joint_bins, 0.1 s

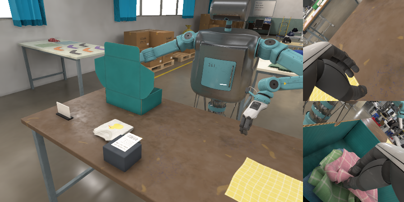R joints 48 57 -32 48 103 -105 -116, 414 -478 858, -2 14 -99, -16 98 14, 0, tips 15 40 126, 20 53 126, 4 49 126. L joints 67 63 -73 115 48 -58 47, 508 268 903, 0 0 -100, -98 20 0, 31, tips 16 -24 124, 21 -70 125, 4 -69 125. Torso joints 301. Base. Camera 1413 339 1395, -76 -50 -42, -56 83 3

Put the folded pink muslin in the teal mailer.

127 129 129 132 129 128 131 0 128 128 128 128 128 128 128 128 128 128 128 128 128 128 128 128 82 128 128 128 128 128 128 128 128 128 128 128 128 128
